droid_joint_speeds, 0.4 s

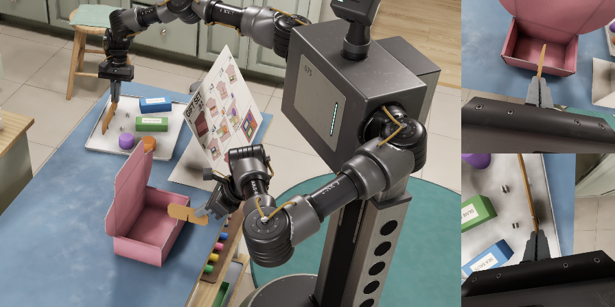R joints 87 64 -133 46 -44 43 -150, 480 -700 51, 14 24 -96, 84 -54 0, 2. L joints 75 14 -92 127 -76 -51 -29, 460 -9 135, 46 -42 -78, -67 -74 1, 2. Torso joints 792. Base. Camera 1001 1154 1365, -37 -69 -62, -91 42 7

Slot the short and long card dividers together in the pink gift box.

[0.53, 0.14, -0.16, 0.24, -0.35, -0.10, -0.18, 1.00, 0.00, 0.01, 0.00, 0.00, 0.01, 0.00, -0.01, 1.00, 0.000, 0.000, 0.000, 0.000]
